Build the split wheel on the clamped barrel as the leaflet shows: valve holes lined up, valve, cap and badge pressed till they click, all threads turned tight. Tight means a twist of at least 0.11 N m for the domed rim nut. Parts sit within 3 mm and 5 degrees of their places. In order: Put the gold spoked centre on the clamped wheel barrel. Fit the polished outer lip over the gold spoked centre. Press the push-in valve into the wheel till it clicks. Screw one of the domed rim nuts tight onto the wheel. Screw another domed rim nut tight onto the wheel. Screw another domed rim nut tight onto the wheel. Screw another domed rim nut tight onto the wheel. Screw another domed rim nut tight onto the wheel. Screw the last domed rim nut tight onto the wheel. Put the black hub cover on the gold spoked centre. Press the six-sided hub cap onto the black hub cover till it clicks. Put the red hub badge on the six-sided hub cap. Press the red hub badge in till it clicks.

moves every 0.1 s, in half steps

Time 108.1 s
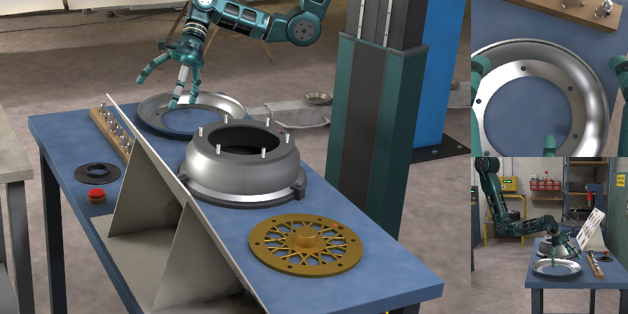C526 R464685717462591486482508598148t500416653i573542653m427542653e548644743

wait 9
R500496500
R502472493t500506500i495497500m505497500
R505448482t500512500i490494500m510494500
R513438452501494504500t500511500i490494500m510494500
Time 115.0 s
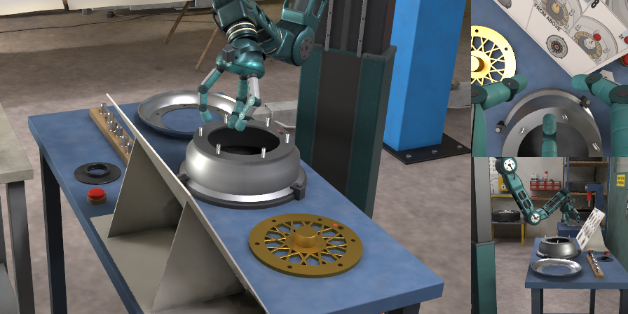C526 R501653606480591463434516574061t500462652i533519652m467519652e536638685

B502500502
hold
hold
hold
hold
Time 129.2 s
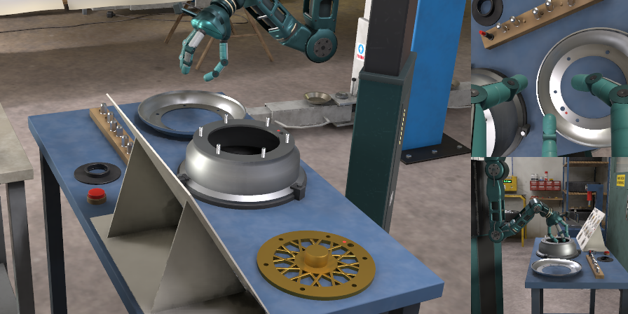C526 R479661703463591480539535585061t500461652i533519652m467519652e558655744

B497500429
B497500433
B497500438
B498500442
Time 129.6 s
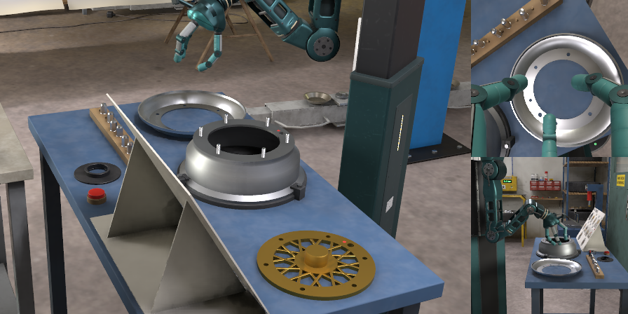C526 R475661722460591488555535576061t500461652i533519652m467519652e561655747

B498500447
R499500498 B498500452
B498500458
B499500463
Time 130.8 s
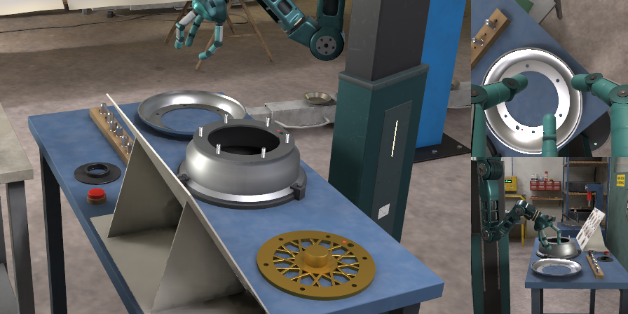C526 R476661744458591498571535561061t500461652i533519652m467519652e566655748

B470500500
B459500499
R505496494 B450500498
B443500498
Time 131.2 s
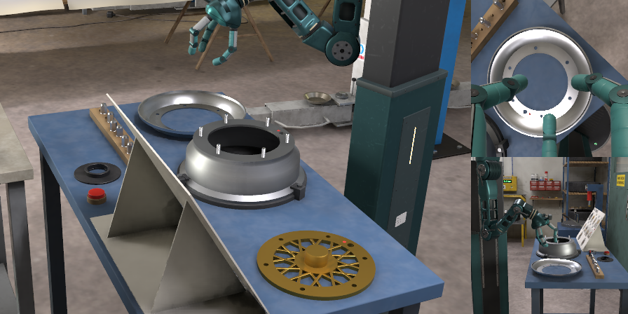C526 R487661732458591498571535561061t500461652i533519652m467519652e577655737

B437500499
B432500499
B429500499
B429500499
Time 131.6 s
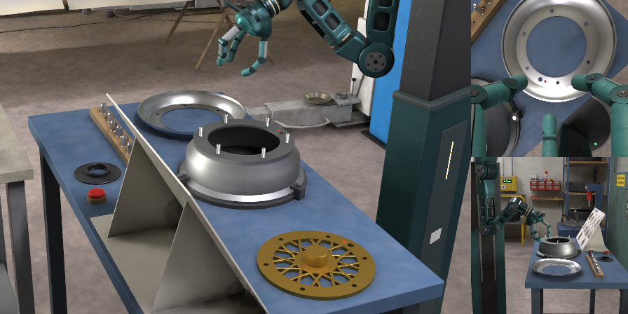C526 R506661713458591498571535561061t500461652i533519652m467519652e596655717

B430500499
B433500499
B438500500
B445500500
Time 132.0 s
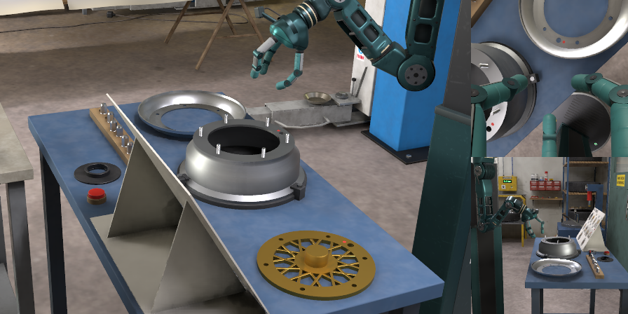C526 R526661693458591498571535561061t500461652i533519652m467519652e615655697

B453500500
B462500500
B472500500
B483500500
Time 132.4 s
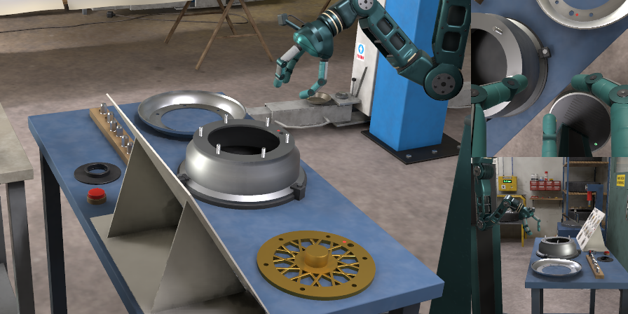C526 R538661680458591498571535561061t500461652i533519652m467519652e626655685

B494500502
B500500511
B501500526
R498502501 B500500542
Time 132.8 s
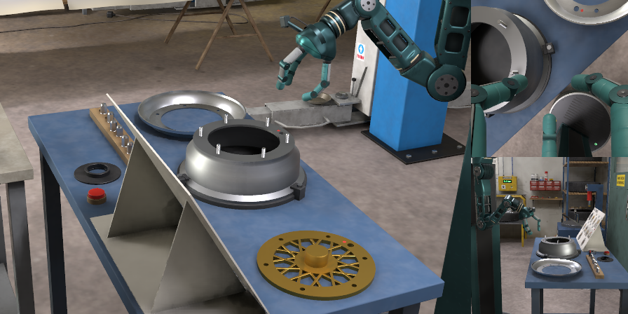C526 R538661677458591497570535563061t500461652i533519652m467519652e627655684

B500500556
R504498493 B500500566
R501498496500498500500 B500500573
R498500501 B500500575
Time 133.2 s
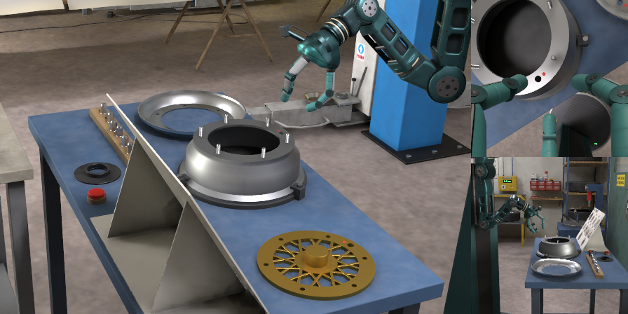C526 R539661658459591489557535575061t500461652i533519652m467519652e625655681

B500500574
B500500569
B500500561
B500500550
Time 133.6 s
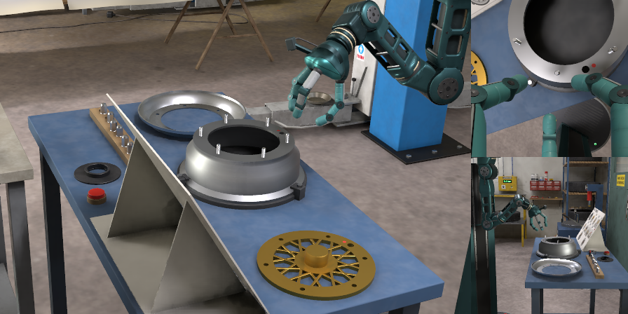C526 R543661639462591481541535585061t500461652i533519652m467519652e623655678

B500500536
R501500502 B500500520
R499500504
R499500504500502500500
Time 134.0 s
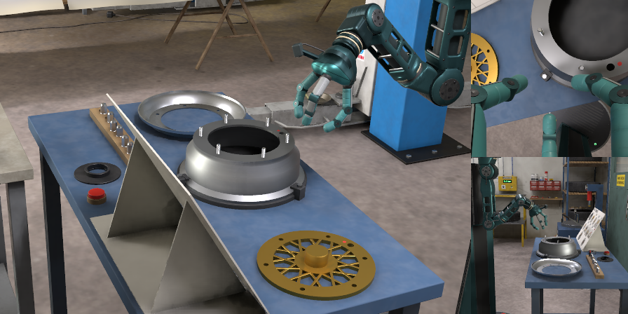C526 R545661632464591478535535587061t500461652i533519652m467519652e622655677

hold
hold
hold
R500482487501496498500
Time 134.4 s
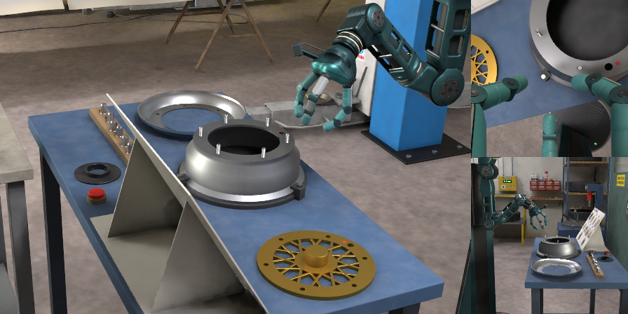C526 R545661632464591479536535587061t500461652i533519652m467519652e623655677

R502472470501492496500
R501488441501486496500
R502518414501480498500
R503534397500476500500
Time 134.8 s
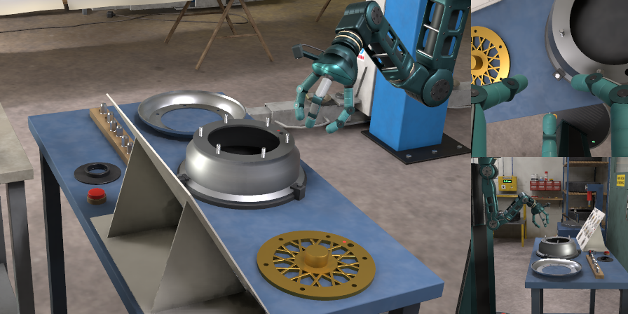C526 R546660621468592477528533590061t500461652i533519652m467519652e615654673

R502536393497476503500
R500532394494480502500
R498528394494484502500
R498524392494488500500
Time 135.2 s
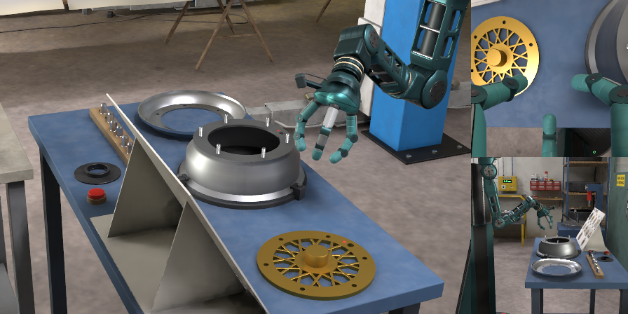C526 R546666599471591471515534593061t500461652i533519652m467519652e610653668

R495522391495492497500
R493518390502494491500
R491516390511496482500
R490516395526498474500
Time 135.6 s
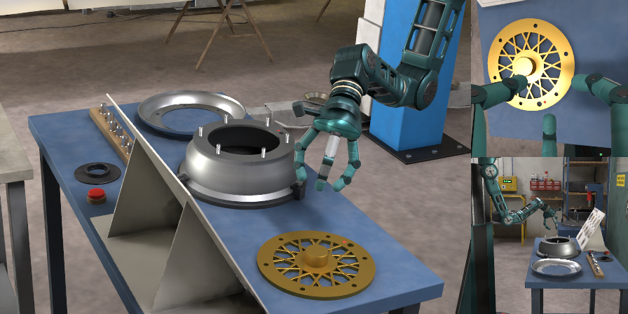C526 R545671576479594472512531594061t500461652i533519652m467519652e600649654

R488516403535500471500
R490516417536500473500
R493522435531500478500
R495530462519500486500
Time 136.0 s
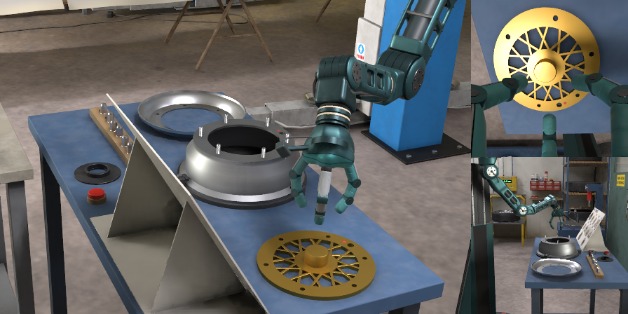C526 R544675559497600497516504599061t500461652i533519652m467519652e587633631

R500532485507500494500
R500524500
hold
hold
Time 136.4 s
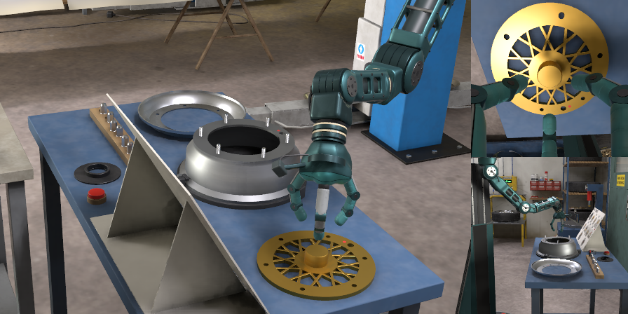C526 R544680558500600500516500599061t500461652i533519652m467519652e585630628

hold
hold
R500510500e499510498
R500526500e499526498
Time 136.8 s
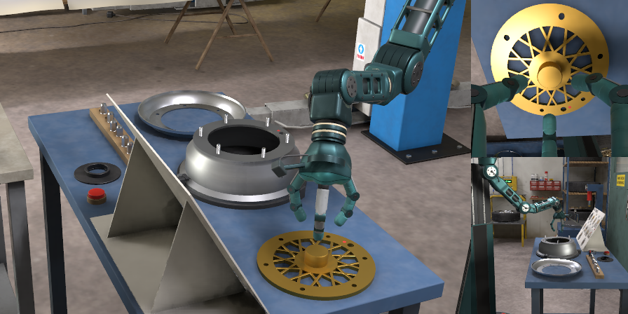C526 R544681557500600500516500599061t500461652i533519652m467519652e586631628

R501540502e499540498
R500544500e499542498
R500536500e499538498
R500522500e499524498
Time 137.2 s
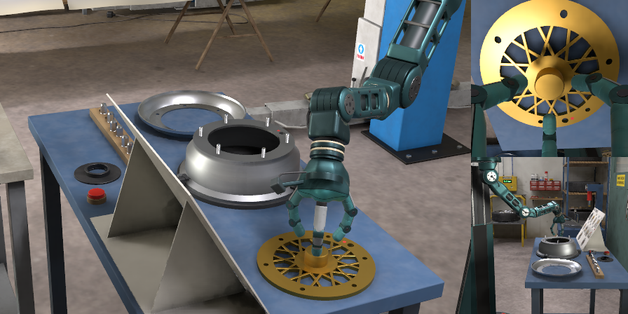C526 R544689557500600500516500599061t500461652i533519652m467519652e586639628

hold
hold
R501510502502502499500
R501520502
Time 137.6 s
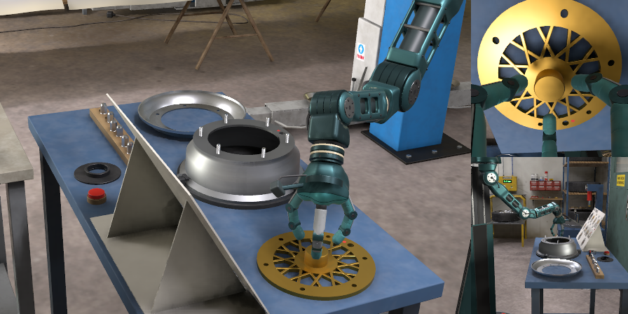C526 R544690558500600500516500599061t500461652i533519652m467519652e586640628

R500526500
R500528500
R501524502
R501518502
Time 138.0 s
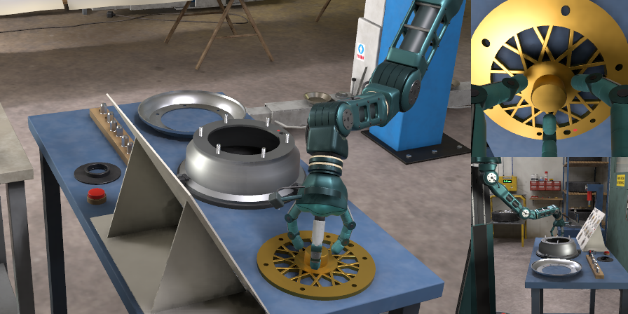C526 R544696558500600501516499599061t500461652i533519652m467519652e586640628

R500510500
hold
hold
Rt500503500i498499500m502499500
Rt500508500i493496500m507496500
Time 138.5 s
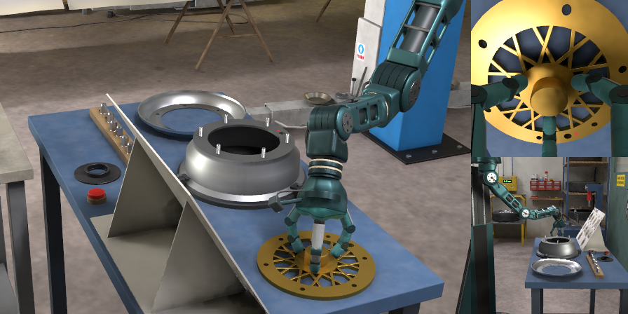C526 R544697558500600500516499599060t500462652i533519652m467519652e586640628

Rt500512500i490494500m510494500
Rt500512500i490494500m510494500
Rt500504499i495497499m505497499
Rt500513494i484491492m516491492
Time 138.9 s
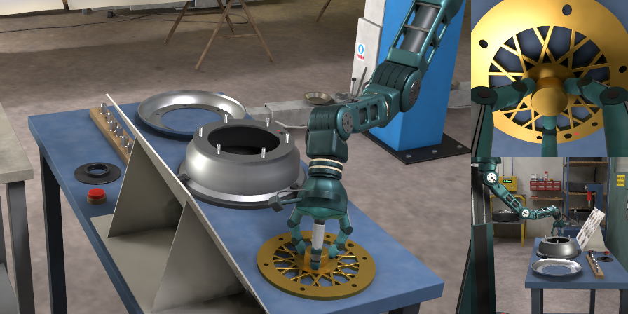C526 R544697557500600500516500599041t500472653i525514653m475515653e586640628

Rt500524487i471483481m530483481
Rt500523489i473485484m527484484
Rt500525487i471483481m530483481
Rt500528486i468481479m533481478
R499498502t500531483i465479474m536479474
hold
Rt500530483
Ri465479475
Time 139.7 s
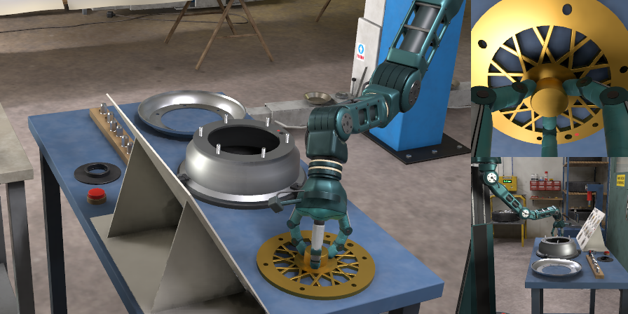C526 R544698558500600501516499599037t500473651i523513651m477513651e586640628

hold
R501496502
R501494502
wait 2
R501468502499500502500
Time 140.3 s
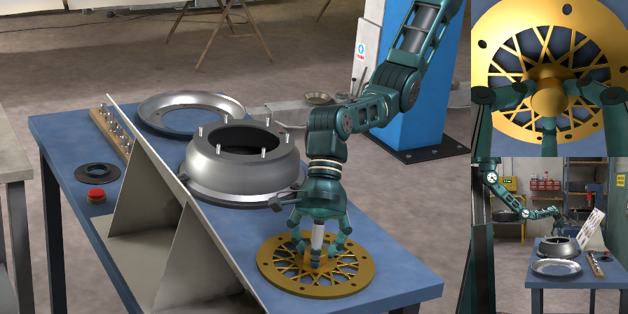C526 R544697558500600501516499599037t500473651i523513651m477513651e586641628

R497440505495498504500
R493414519484500511500
R487404541474502518500
R482406559467506524500
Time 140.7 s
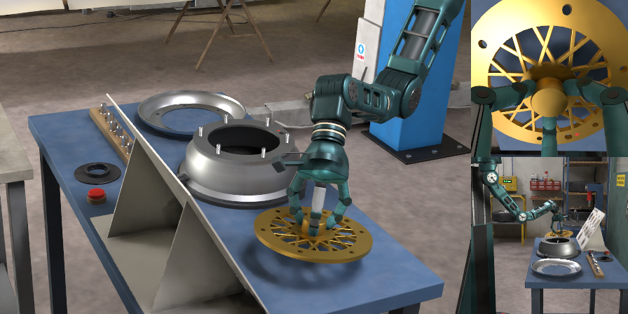C526 R542681563491599488516514598037t500474651i523513651m477513651e588646635

R477414571464508527500
R476426580468508526500
R472432583476510524500
R469442586488512516500
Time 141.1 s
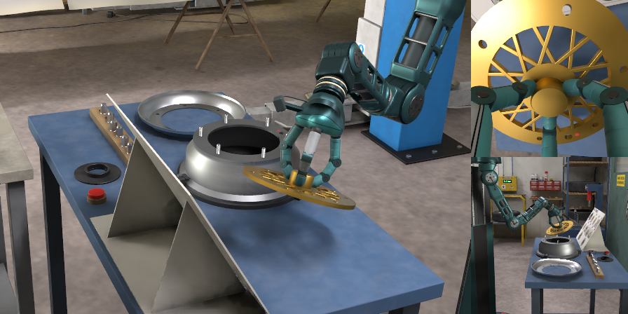C526 R536666579473591469518536591037t500474651i523513651m477513651e594656650

R465448587498512509500
R462456590503510503500
R463460594505510503500
R464466596506510505500
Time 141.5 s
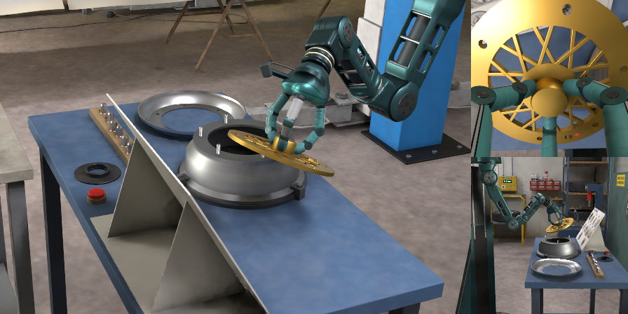C526 R528658598468591473524535590037t500474651i523513651m477513651e592657656

R464470596507508504500
R462478599510508499500
R460484599514508492500
R460492597519508480500
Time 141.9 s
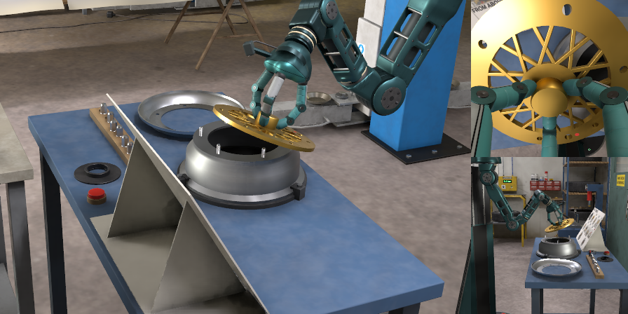C526 R520655618469594482530527591037t500474651i523513651m477513651e586655661

R460498597523508470500
R461506593523508464500
R465514585518508463500
R473522572512508471500
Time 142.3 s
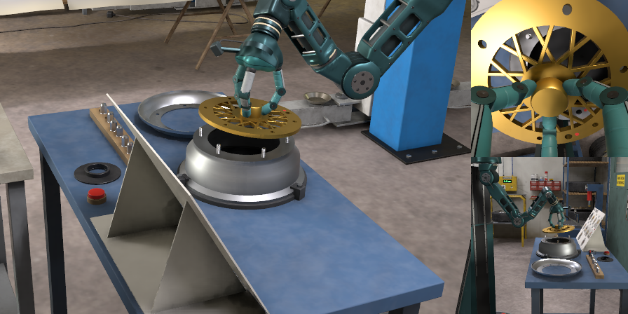C526 R513658637493600497539505592037t500474651i523513651m477513651e572648664

R480528558509508481500
R489530534505504490500
R496530514
R502518501
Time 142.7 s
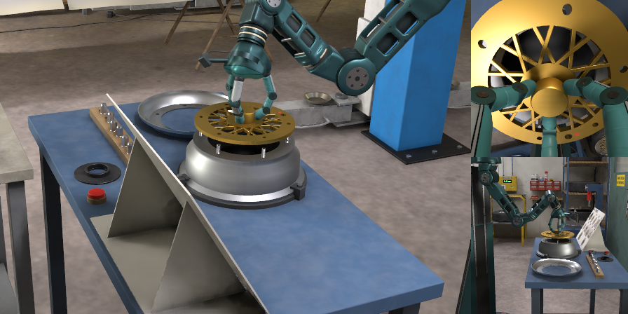C526 R511666643500600500542500591037t500474651i523513651m477513651e570647668

R502504499
hold
hold
hold
hold
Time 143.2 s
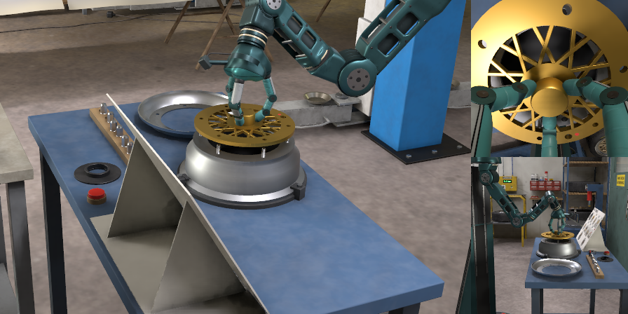C526 R511666643500600500542500591037t500474651i523513651m477513651e571648668

hold
R502496499
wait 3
R502498501
R502502499499500498500
R502504499
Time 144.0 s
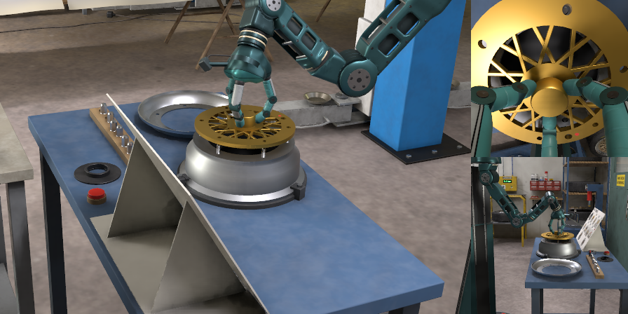C526 R511667643501600500542500591037t500474651i523513651m477513651e571648668

R500506500
R500506500
R502506499
R502506499500500500500
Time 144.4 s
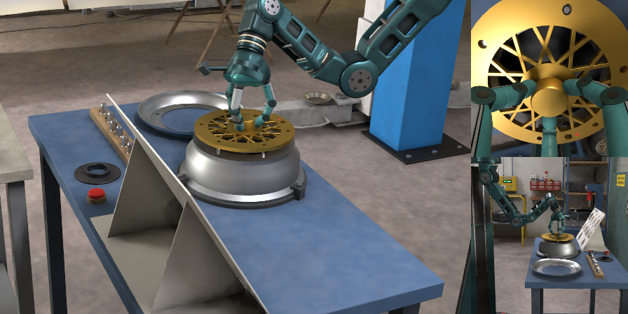C526 R511669643501600500542500591037t500474651i523513651m477513651e572648668

R502506499
R500506500
R501506502
R502506501
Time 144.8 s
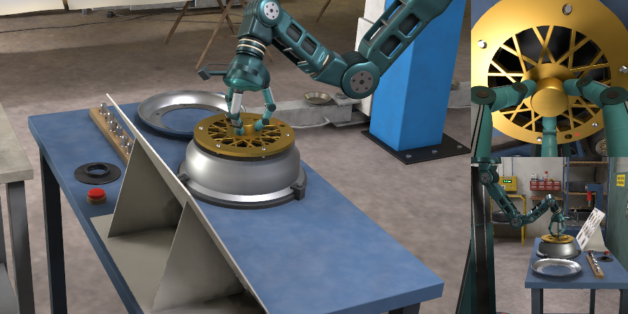C526 R511672643501600500542499591037t500474651i523513651m477513651e572649668

R502506501
R502506499
R502506499
R502504499
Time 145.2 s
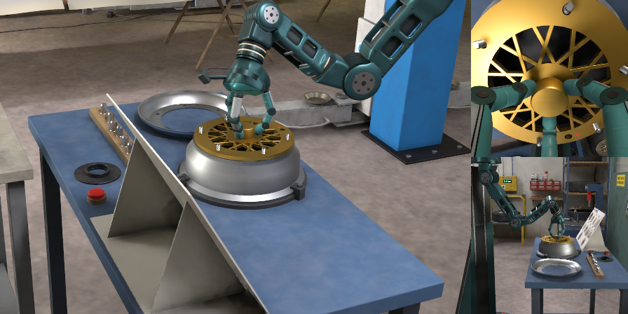C526 R511674643501600500542499591037t500474651i523513651m477513651e574650668

hold
hold
R502502501t500516494i480488490m520488490
Rt500501500i499500500m501500500
Rt500499500i501500500m499500500
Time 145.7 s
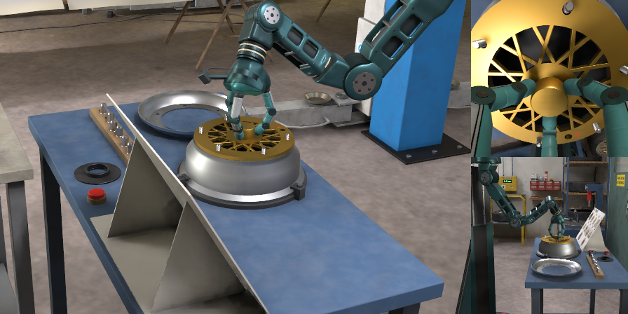C526 R511674643500600500542500591040t500472652i524514651m476514652e574650668

Rt500499500i501501500m499501500
Rt500499500i501501500m499501500
R501498502t500498500i501501500m498501500
R500474508498504501500t500492500i507504500m493504500
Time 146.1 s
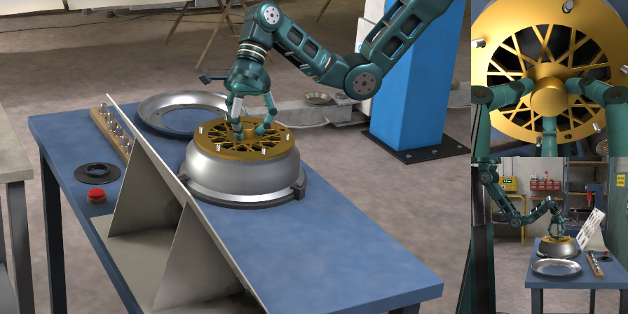C526 R511674643501600500542499591045t500469652i526515652m474515652e574650668

R497450520497510505500t500498501i500500501m501500501
R495452554495524510500t500499501i497499501
R493470590494538514500t500499501i497498501m503498501
R495490612491548519500t500498500i496498500m504498500
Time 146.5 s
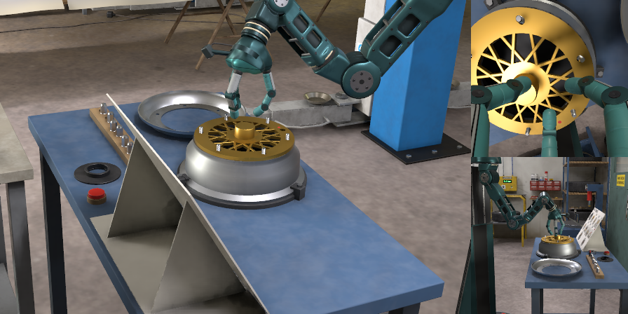C526 R510665656492600497559507580046t500465653i526515653m474515653e574651673

R498502615490552522500t500514496i485491494m515491494
R506512611488554524500t500504500i498499500m502499500
R509518608488554524500t500504500i501500501
R512522605489554526500t500504499i496498499m504498499
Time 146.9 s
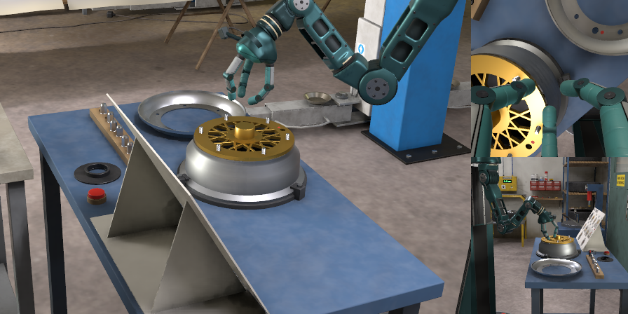C526 R510668679474596494582526551035t500472652i521512652m479512652e588658682

R514528604489554526500t500502500i502501501m498501501
R518534603489554526500m498501501
R522538602489554526500
R524544595489550526500
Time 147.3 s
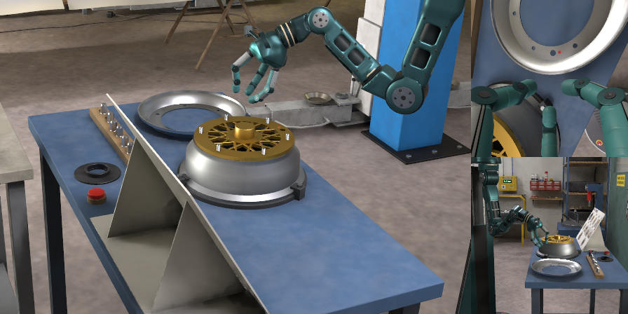C526 R513674701455589499588545514035t500474652i522513652m478513653e606663682

R523550587490544524500
R523554570493536519500
R518554553496528514500
R511550530498518509500
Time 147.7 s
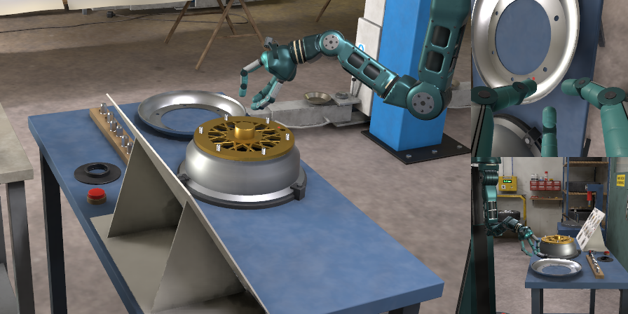C526 R517685715445583507582556491035t500474652i522513653m478513653e618664678

R506544513500510506500
R501526504
R500510500
hold
hold
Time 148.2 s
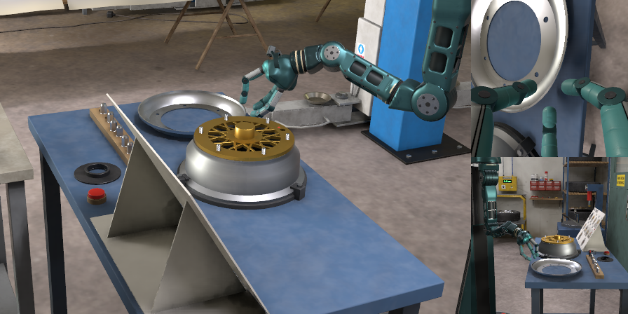C526 R518689716443582508581557489035t500474652i522513653m478513653e621664676

hold
hold
R498500499
hold
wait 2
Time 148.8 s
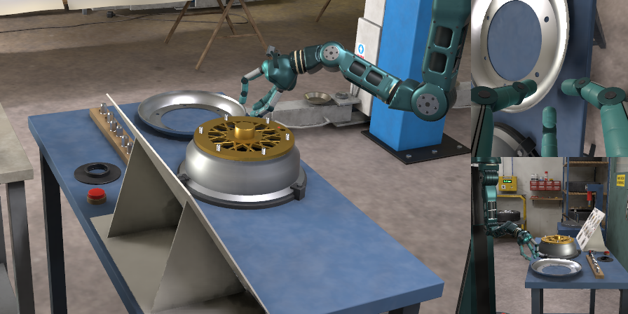C526 R517690715443582508581557489035t500474652i522513653m478513653e621664676

R490512501
R482524503
R476532503
R476532505
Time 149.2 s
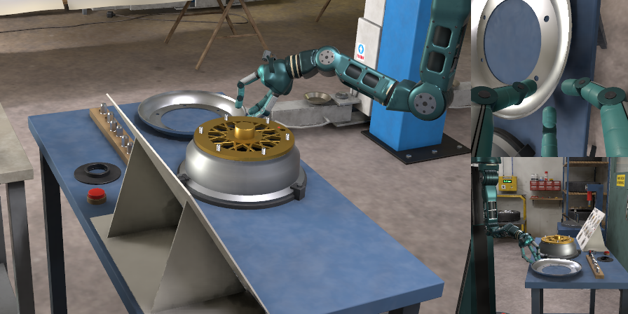C526 R514694716443582508581557489035t500474652i522513653m478513653e619664678

R480528504
R484524503
hold
R496504499
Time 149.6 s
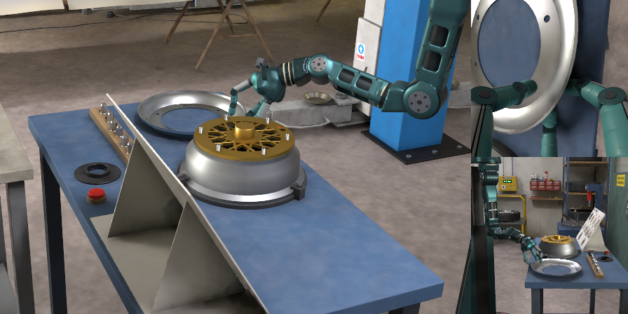C526 R511698716443582508581557489035t500474652i522513652m478513652e616664679

hold
Rt500504500i496498500m504498500
hold
Rt500504500i496498500m504498500
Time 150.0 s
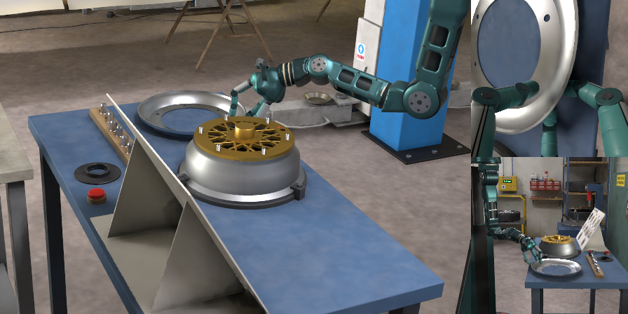C526 R511698716443582508581557489028t500477652i519511652m481511652e616664679

Rt500504500i496498500m504498500
Rt500504500i496498500m504498500
Rt500504500i496498500m504498500
Rt500504500i496497500m504498500
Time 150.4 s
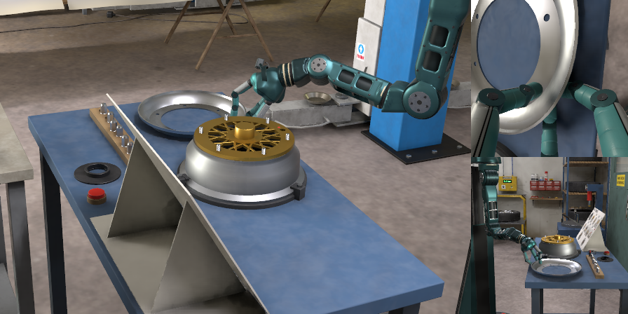C526 R511698716443582508581557489019t500482652i515509652m485509652e616664679

Rt500504500i496498500m504498500
Rt500504500i496497500m504497500
Rt500504500i495497500m505497500
Rt500504501i495497500m505497500
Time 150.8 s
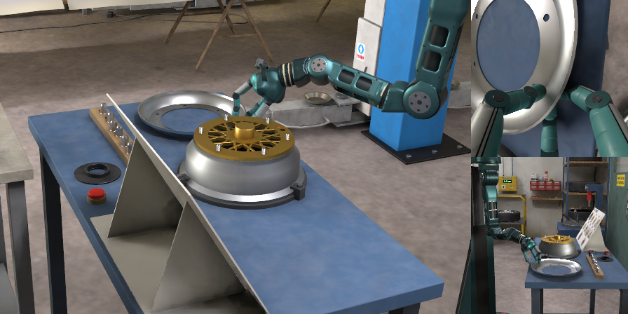C526 R511699716443582508581557489010t500487652i512507653m489506653e616664679

Rt500504500i494497499m505497499
Rt500499500i493496499m506497499
Rt500507497i490494495m509495495
Rt500520489i476486482m523487483
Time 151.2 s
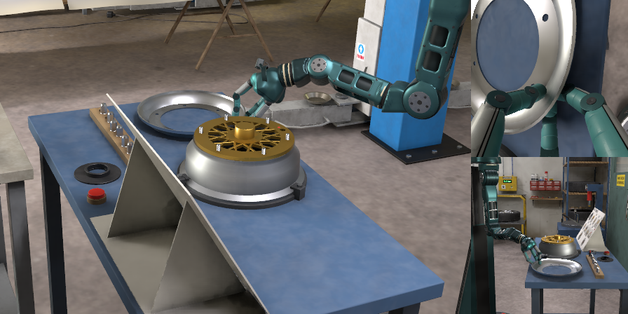C526 R511699716443582508581557489003t500487653i508504653m493504652e616664679

Rt500531479i466480468m532481469
Rt500534476i464479463m534480466
Rt500532477m534480465
Ri465480465m534481466
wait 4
R502500501
